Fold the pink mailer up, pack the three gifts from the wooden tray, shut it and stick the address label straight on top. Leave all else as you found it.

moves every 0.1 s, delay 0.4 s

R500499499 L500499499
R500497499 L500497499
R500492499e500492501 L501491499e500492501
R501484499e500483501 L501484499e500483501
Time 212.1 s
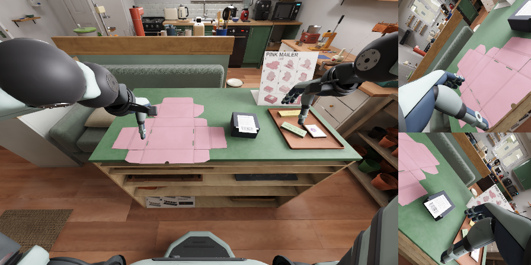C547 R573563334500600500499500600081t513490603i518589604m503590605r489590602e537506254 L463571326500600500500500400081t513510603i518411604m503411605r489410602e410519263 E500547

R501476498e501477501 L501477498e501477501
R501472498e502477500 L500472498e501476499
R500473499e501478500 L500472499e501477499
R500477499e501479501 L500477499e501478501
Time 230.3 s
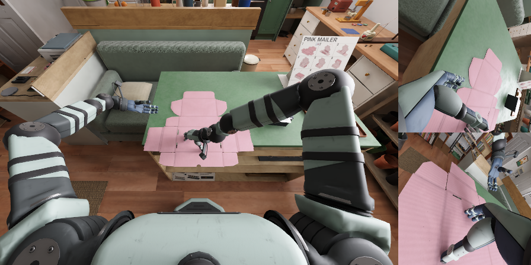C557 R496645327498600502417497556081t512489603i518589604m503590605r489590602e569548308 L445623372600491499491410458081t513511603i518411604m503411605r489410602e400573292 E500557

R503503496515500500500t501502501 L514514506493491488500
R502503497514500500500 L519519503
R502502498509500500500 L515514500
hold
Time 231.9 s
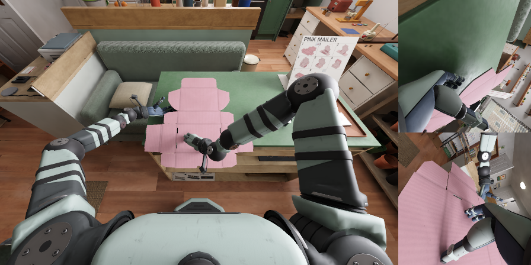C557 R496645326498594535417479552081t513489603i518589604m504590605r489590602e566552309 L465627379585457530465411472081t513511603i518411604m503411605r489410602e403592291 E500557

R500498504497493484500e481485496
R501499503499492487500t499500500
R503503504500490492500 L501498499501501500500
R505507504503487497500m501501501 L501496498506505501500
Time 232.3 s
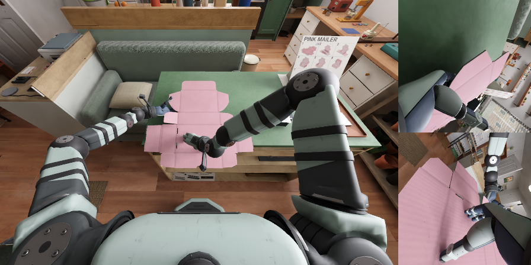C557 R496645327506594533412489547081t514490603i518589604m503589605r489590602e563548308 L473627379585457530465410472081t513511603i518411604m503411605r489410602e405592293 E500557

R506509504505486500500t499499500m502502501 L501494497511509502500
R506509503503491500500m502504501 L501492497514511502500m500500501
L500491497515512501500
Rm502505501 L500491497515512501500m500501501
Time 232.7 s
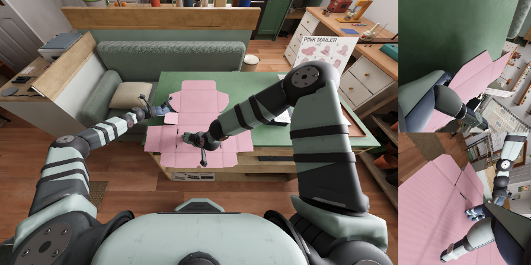C557 R496644329514593535406501535081t513490604i517589604m503587605r489590602e558544308 L473627379586457528464411471081t513511603i518411604m503410605r490410602e406592293 E500557

L500492497514512501500
Rm503506500 L501492496514512502500m500502500
Ri501499501 L501491496515512502500m500503500r500501500
Rm503507500 L501491492516510501500
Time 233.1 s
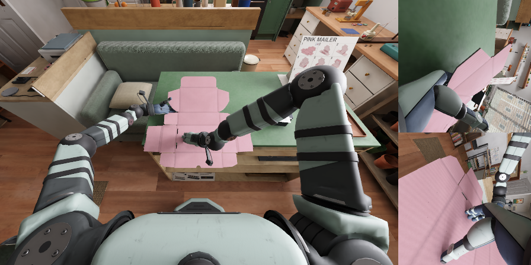C557 R496645330507591541403497524081t513489603i517590604m502587605r489590602e564546308 L473624377590456505461417460081t513511603i517410604m503409605r489409602e409593296 E500557

Rm504507500 L501492487517507500500i501502501
Ri501498501m504508500 L501492480518504500500m500503501
L501493475519502501500
Rm503509500 L500493472519501500500i499503501
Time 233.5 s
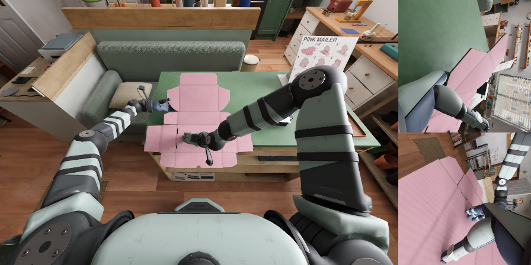C557 R496644330507591541403496525081t512490603i517590604m503587605r489590602e564547308 L473621375590460481456425450081t513511603i517410604m503409605r489410602e416595300 E500557

Ri501497501 L500495471518500500500
L501499470518500500500m499504501
L501502470518500500500r500501501
Ri502496501m501500500 L501505470516501500500
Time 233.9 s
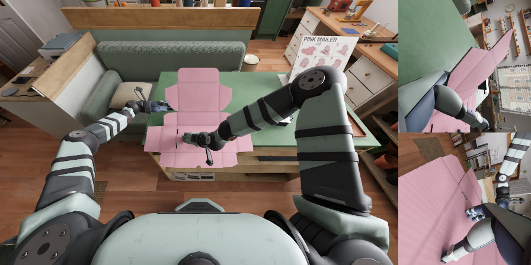C557 R497645330507591541403497525081t512489603i518590604m504589605r489590602e564547308 L473618366589468467454440434081t513510603i519410604m504409605r490410602e411592298 E500557

Rm499496500 L501506470514501500500
Ri502496502m498494500 L501508470510500500500i500499500m499504500
L501510470505500500500r499503501
Ri503496502m498497500 L501512471m499503500
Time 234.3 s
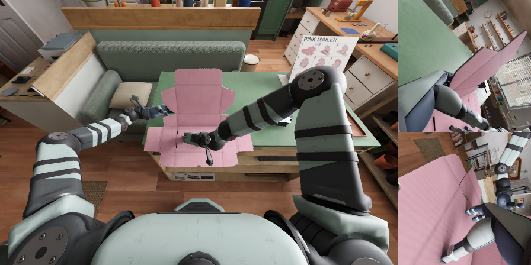C557 R497645330508591540403497524081t512489603i517590604m506596605r489590602e564547308 L473618355589478460455460420081t513510603i518412605m504410605r490408602e403587293 E500557

Rt501501500 L501512474m499501500r498504501
Ri503495501 L501509483m500498500
L501505492m500497500r497504501
Ri503495502 Lr496504501
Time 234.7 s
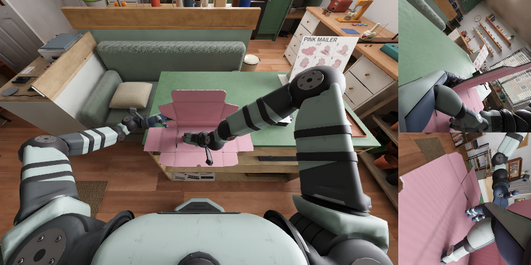C557 R497645330508591540403498525081t512489603i517590604m504591605r489590602e564547308 L474621343589484457454471416081t513511603i518412605m503413605r491408602e398584288 E500557

Rt501501500
Ri504494502
Lr496503501
hold
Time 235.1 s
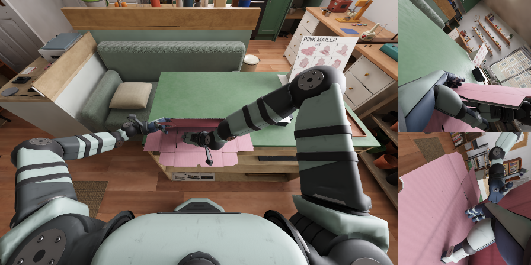C557 R496645330508591540403497525081t512489603i517590603m503590605r489590602e564547308 L474624338589484457454472416081t513511603i518412605m503411606r491410602e395584286 E500557

Rt502501501 Lr496503501
Rt502502501i504493502
Ri504492502
Rt501503500i504491502 Lr496504501
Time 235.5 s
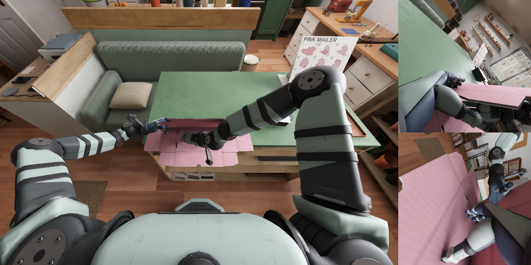C557 R496645330508591540403497525081t513490603i517590604m503590605r489590602e564547308 L474623338589484457454472416081t513511603i518412605m503411606r491410602e395584286 E500557

R503506499i503490503 Lr495504501
Rt501504501i503487504
Rt501504501i503485504
R504506499500500497500t502505501 Lr496503501
R504506499 L501503498498500501500
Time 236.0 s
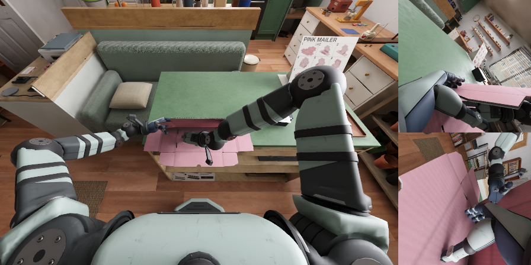C557 R496645330508591540403497525081t513490603i518590603m503590605r489590602e564547308 L474623338589484457454472416081t513511603i518412605m503411606r490410602e395584286 E500557

Rt502503501
Rt502502500 L500501506r497503501
L497498521
R507502501494499498500 L493502531
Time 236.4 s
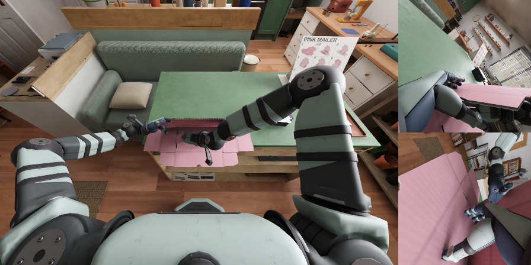C557 R496645330508591541403497525081t513492603i518588604m503590605r489590602e564547308 L474623338589484457454472416081t513511603i518412605m503411606r489410602e395584286 E500557

R513495505487496499500 L489511533r499500500
R519492512481493501500t500499501 L486518525501499503500
R521494518478491502500t499497500i500492501 L484517514504496507500
R520498520478491502500t498497500i499504499 L485512505506494511500r502499500
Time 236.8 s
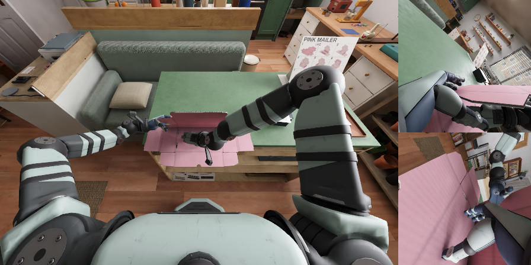C557 R496645331508591541403498525081t513493603i518587605m503590605r489590602e564547308 L473623344589484457454471416081t513511603i518412605m503411606r487412603e397585288 E500557

R516503517481492502500t499497500i498512498 L486508498507492514500r503498499
R511509511487495502500i498513498 L487505495508492515500
R506514504494498501500i498509498 L487504493508492515500
R504515500 L488504493508493516500
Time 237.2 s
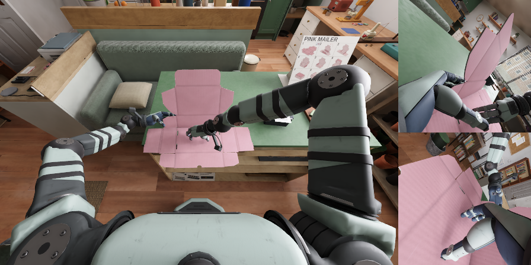C557 R503643335503599515401501514078t514492604i520575607m503590605r489590602e572545305 L466630352591491459459471414081t513511603i518412605m503411606r486412603e402592290 E500557

L488505494508493516500r501500500
R503513499499500497500m499499502 L492504490506494512500
Ri500501500 L498499480503497506500e486485483
Rt499500500m499499503 L506494472e486488482
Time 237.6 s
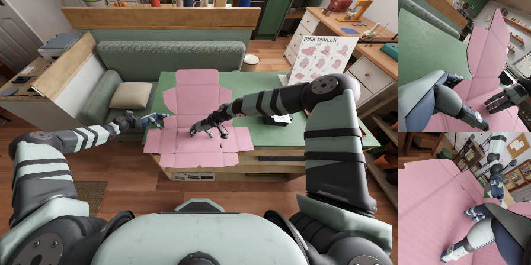C557 R506645340499600501400499507081t513490603i518588605m504590604r489590602e574551308 L461634351594515470475474407081t513511603i518412605m503411606r489410602e397580289 E500557

Rm498499503 L511492469i500499500
L516492472
Rt498501500 L522492478
R503513498m498499503 L528493485
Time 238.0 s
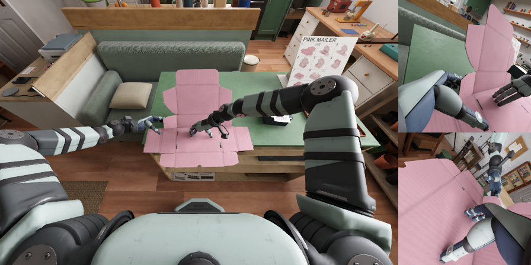C557 R506646341497600501400497506081t514489603i518589604m505590604r489590602e574552309 L458635346593530479485478404081t513511603i518411604m503411606r490410602e392570284 E500557

Rm497499503 L532496491
L533499499i500503501
Rt498501500 L532502506
L524503509
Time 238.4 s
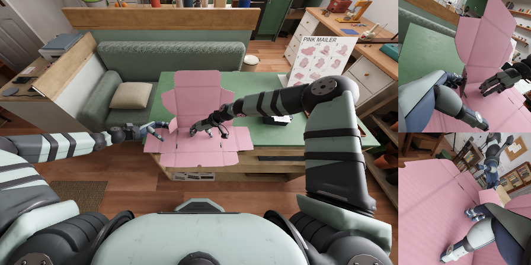C557 R506645341497600502400497506081t513489603i518588604m504590604r489590602e575552309 L465631336593530479485478404081t513511603i518409603m503411606r490410602e388566279 E500557

L512502506
Rt498501500 L503501502
Rm497499502 Li500499500
Rt498502500
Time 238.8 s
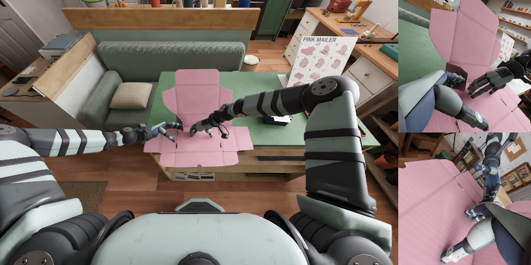C557 R506645341496600502400496506081t513489603i518588604m504590605r489590602e575552309 L478631336593530478484477404081t513511603i517412604m503411606r490410602e392565285 E500557

hold
Rt499503500
L499501502
Rt499504501 L499501503m501499499
